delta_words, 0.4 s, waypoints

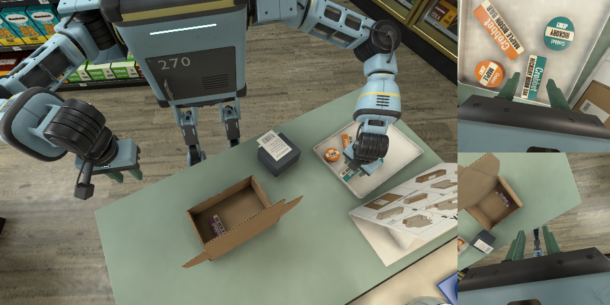R -273 545 236, 1 100 0, -99 1 -12, 35. L 400 881 393, 14 98 11, 62 0 -79, 55. Base. Camera 1703, -6 88 47, 100 7 0

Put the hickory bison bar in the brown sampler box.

R right 0 L down 20 tipaway 0 B500500500
